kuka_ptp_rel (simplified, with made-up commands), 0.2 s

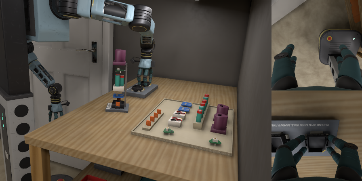R joints 82 33 -107 78 87 -68 18, 529 -178 903, 1 0 -100, 88 47 0, 57, tips 19 -37 131, 19 36 131, -19 36 131, -19 -37 131. L joints -9 38 -56 78 -161 43 -41, 182 249 588, 0 0 -100, 0 -100 0, 112, tips 19 66 131, 19 -66 131, -19 -66 131, -19 66 131. Torso joints 792. Base. Camera -372 -1151 1224, 63 73 -27, 77 -64 5

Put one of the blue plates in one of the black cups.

R: PTP_REL {A1 1.55, A2 2.24, A3 0.56, A4 2.27, A5 0.43, A6 -1.49, A7 -0.34}
R: GRIP(57.1)
R: SET_thumb({thumb_x 0.0, thumb_y 1.9, thumb_z 0.0})
R: SET_index({index_x 0.0, index_y -2.7, index_z 0.0})
R: SET_middle({middle_x 0.0, middle_y -2.7, middle_z 0.0})
R: SET_ring({ring_x 0.0, ring_y 2.9, ring_z 0.0})
